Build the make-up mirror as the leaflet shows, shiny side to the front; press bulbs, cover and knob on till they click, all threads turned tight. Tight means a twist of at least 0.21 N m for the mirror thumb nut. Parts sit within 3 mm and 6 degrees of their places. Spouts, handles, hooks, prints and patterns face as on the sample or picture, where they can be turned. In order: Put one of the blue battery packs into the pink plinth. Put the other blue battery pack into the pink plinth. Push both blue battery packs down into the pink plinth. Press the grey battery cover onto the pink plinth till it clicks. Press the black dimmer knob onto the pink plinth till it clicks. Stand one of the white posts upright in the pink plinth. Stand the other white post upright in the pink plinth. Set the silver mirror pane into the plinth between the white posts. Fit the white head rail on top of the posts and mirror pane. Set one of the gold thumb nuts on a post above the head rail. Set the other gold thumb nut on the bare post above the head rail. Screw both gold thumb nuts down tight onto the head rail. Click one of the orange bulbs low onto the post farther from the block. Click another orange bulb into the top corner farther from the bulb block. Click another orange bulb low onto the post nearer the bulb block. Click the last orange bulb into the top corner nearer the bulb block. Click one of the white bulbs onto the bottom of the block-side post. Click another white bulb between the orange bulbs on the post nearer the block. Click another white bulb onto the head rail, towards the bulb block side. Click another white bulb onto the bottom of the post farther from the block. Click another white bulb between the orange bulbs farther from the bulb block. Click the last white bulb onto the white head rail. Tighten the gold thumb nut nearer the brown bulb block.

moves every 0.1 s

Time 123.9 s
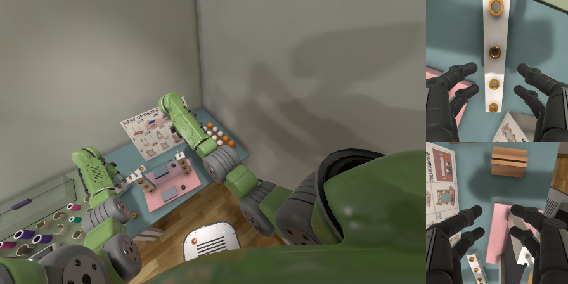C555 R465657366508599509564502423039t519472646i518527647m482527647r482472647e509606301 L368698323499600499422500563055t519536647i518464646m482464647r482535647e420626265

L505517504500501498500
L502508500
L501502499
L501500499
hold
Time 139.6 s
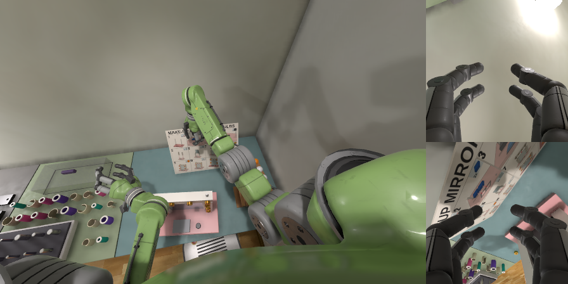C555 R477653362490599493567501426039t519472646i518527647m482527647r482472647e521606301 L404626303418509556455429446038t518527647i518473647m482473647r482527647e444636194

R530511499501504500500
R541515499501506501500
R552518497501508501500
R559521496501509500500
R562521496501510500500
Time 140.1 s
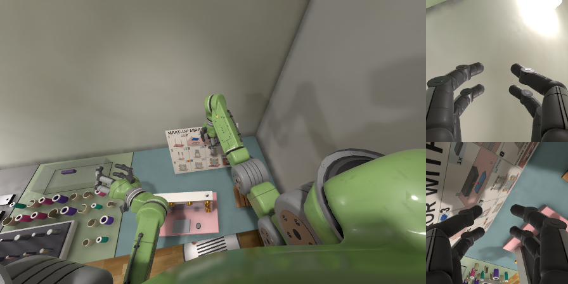C555 R500662361488599496557503418039t519472646i518527647m482527647r482472647e532614292 L404626303418509556455429446038t518527647i518473647m482473647r482527647e444636193

R562521497500510499500
R561521498500510499500
R561521498500510499500
R562521498500510498500
R560521500499511498500
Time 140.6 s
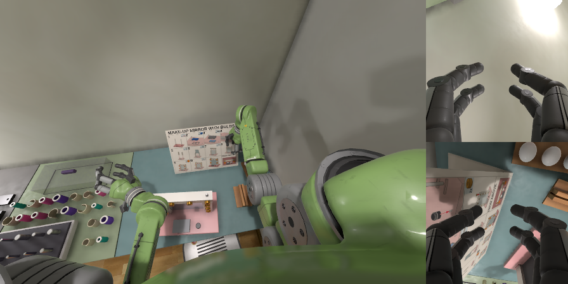C555 R533674361488599498541503409039t519472646i518527647m482527647r482472647e544620285 L404626303418509556455428446038t518527647i518473647m482473647r482527647e444636194

R557525505499511497500
R552531511499512497500
R538539521499512497500
R522545528500511497500
R507546526501508497500
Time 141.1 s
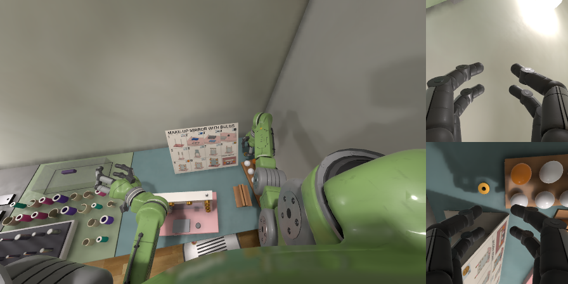C555 R556692369491600498520499402039t519472646i518527647m482527647r482472647e550625294 L404626303418509556455428446038t518527647i518473647m482473647r482527647e444636194

R498542520501505498500
R495531512501503499500
R495519505
R497509501
R498503500
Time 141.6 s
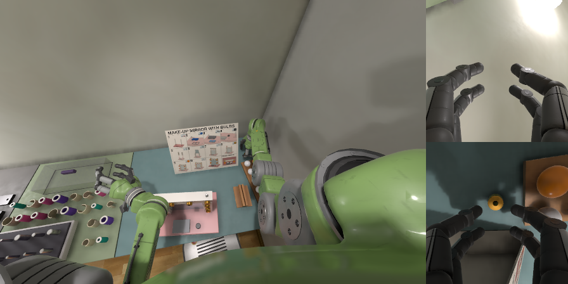C555 R556707375493600498515499401039t519472646i518527647m482527647r482472647e551627301 L404626303418509556455428446038t518527647i518473647m482473647r482527647e444636193

R499500499
hold
hold
hold
hold
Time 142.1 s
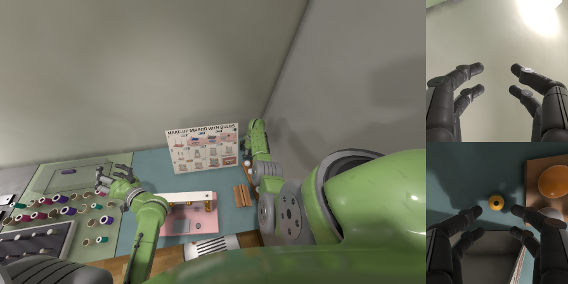C555 R555708375493600499515500401039t519472646i518527647m482527647r482472647e551627301 L404626303418509556455428446038t518527647i518473647m482473647r482527647e444636193

R498499499
hold
hold
hold
R500504500
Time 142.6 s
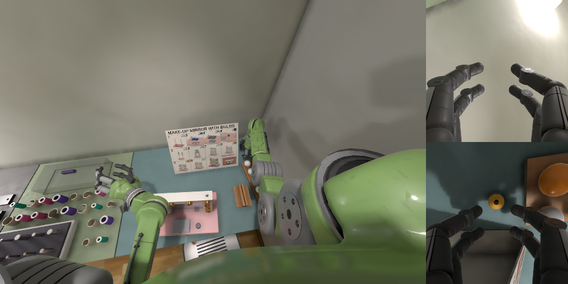C555 R555708375493600499515500401039t519472646i518527647m482527647r482472647e550627301 L404626303418509556455428446038t518527647i518473647m482473647r482527647e444636194

R500509500501500500500
R500514499
R500517499
R500515499
R499510499t500502500i500497500m500497500r500503500
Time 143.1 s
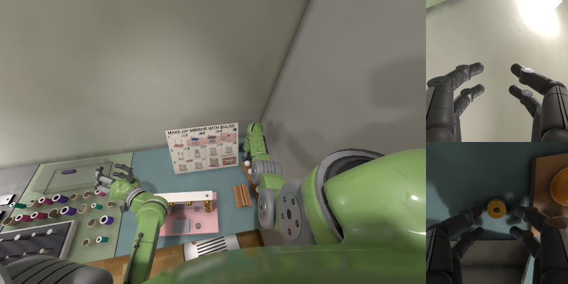C555 R555716375493600499515500401039t519472646i518527647m482527647r482472647e551628303 L404626303418509556455428446038t518527647i518473647m482473647r482527647e444636193

R499504499t500508500i500491500m500491500r500508500
R500502499t500511500i500488500m500488500r500512500
R500500499t500506500i500496500m500496500r500505500
Rt500503499i500494498m500494498r500506498
Rt500506497i500488495m500491496r500509496
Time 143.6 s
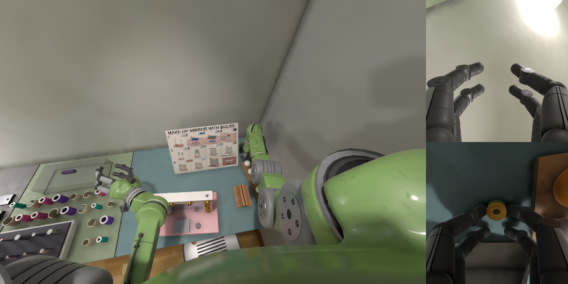C555 R555717375493600499515500401025t519480647i518521647m482518647r482481646e551628303 L404626303418509556455428446038t518527647i518473647m482473647r482527647e444636194

Rt500510496i500483493m500485494r500514494
Rm500488495r500511496
Rt500512496i500484494m500491497r500508497
Ri500484495m500496499r500504499
hold
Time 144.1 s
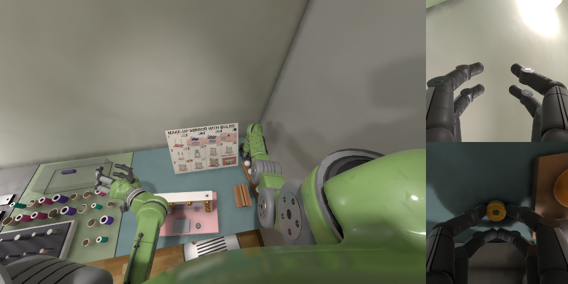C555 R555717375493600499515500401022t519480646i518519646m482506642r482493642e551628303 L404626303418509556455428446038t518527647i518473647m482473647r482527647e444636193

hold
R500496499
R500490499
R500480498500502499500
R500469496500505499500
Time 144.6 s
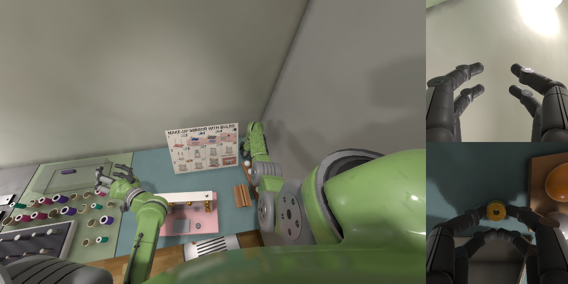C555 R555711374494600500513501401022t519481646i518519646m482506642r482493642e550628301 L404626303418509556456428446038t518527647i518473647m482473647r482527647e444636193

R500455491501511499500e497494481 Le500501500
R499445485501516498500
R494441481501519499500
R487441482501520500500
R478444487500519501500
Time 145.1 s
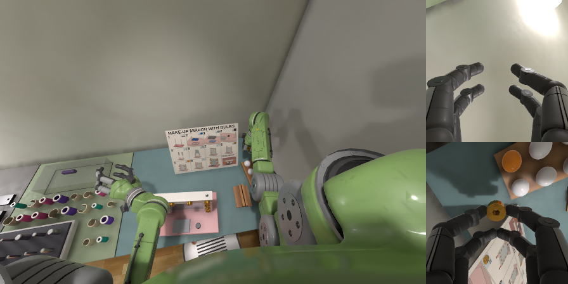C555 R551682368496600505482504402022t519481646i518519646m482506642r482493642e548626289 L404626303418509556456428446038t518527647i518473647m482473647r482527647e444637194

R470447493500518502500
R462451500500517502500
R457455506500515502500
R453459511499514502500
R451463514499513501500
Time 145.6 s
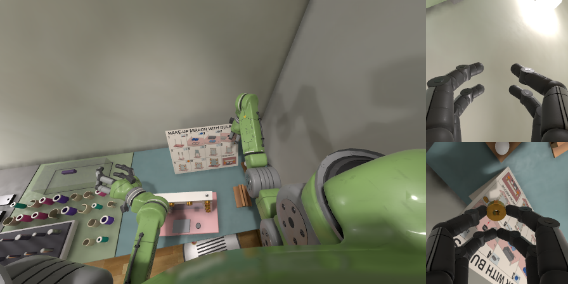C555 R529658370495600507455504411022t519481646i518519646m482506642r482493642e542619291 L404626303418509556456428446038t518527647i518473647m482473647r482527647e444637194

R450465516500513500500
R449468517500512500500
R448470517500512499500
R449471518500513498500
R454474516500512498500
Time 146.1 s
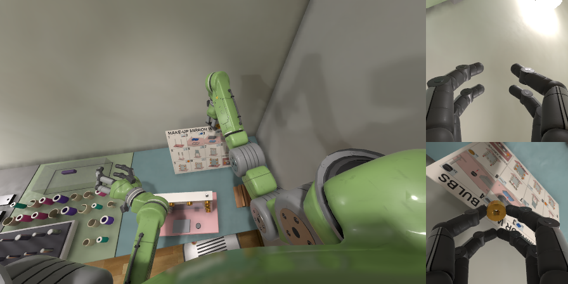C555 R502642380499600507435505424022t519481646i518519646m482506642r482493642e529607306 L404626303418509556455428446038t518527647i518473647m482473647r482527647e444637194

R461479514501510499500
R472485510501507499500
R483490506501504499500
R493495502501502500500
hold
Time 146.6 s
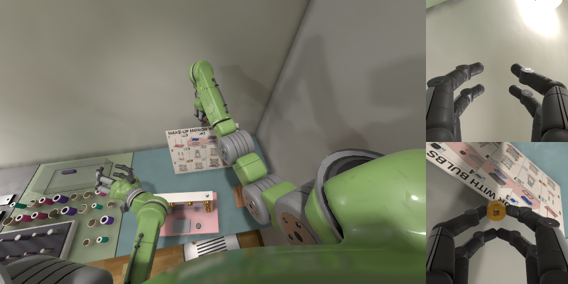C555 R491637384502600507428507431022t519481646i518519646m482506642r482493642e520599313 L405626303418509556455429446038t518527647i518473647m482473647r482527647e444637193

hold
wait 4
R501499499
hold
hold
B498500500
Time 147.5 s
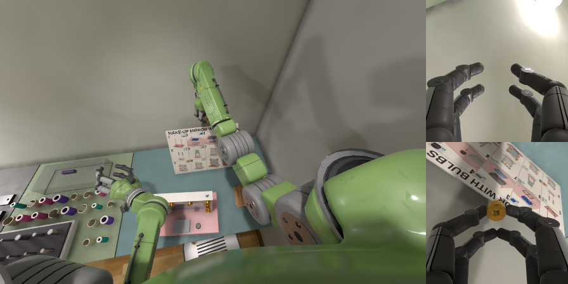C555 R491637384502600508428507431022t519481646i518519646m482506642r482493642e520600313 L404626303418509556455429446038t518527647i518473647m482473647r482527647e444637193

B490501500
B479503501
R502497495500500500500 B468505502
B458506502
B449507502
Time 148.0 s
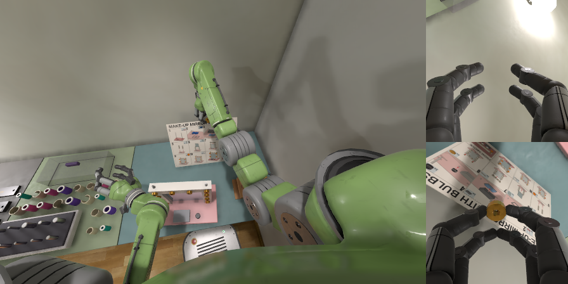C555 R492637383502600507428506431022t519481646i518519646m482506642r482493642e520599313 L405626301418509556455428446038t518527647i518473647m482473647r482527647e444636193

B442507503
B438508504
B435509504
B434509503
B435509503
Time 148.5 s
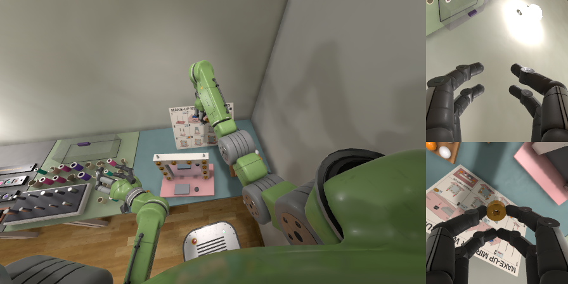C555 R492637384502600507428506431022t519481646i518519646m482506642r482493642e520600316 L404626303418509556455428446038t518527647i518473647m482473647r482527647e444637197

B437508503
R500499499 B441508503
B447507503
B455506502
B464505502
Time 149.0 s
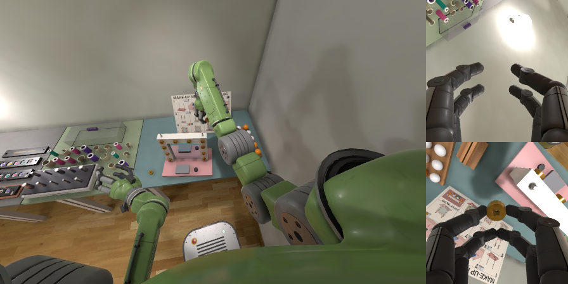C555 R491636385502600508428507431022t519481646i518519646m482506642r482493642e520600317 L404626304418509556455429446038t518527647i518473647m482473647r482527647e444637198

B475504501
B486502501
hold
hold
hold
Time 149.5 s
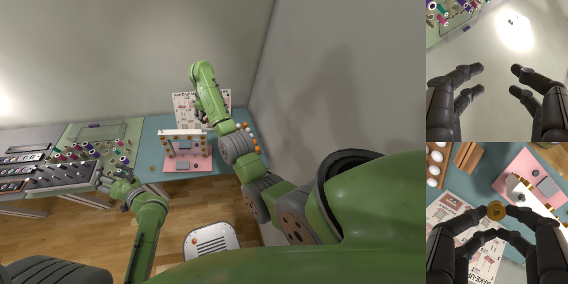C555 R491637384502600507428507431022t519481646i518519646m482506642r482493642e520600313 L404626303418509556455428446038t518527647i518473647m482473647r482527647e444637193

hold
hold
hold
hold
hold
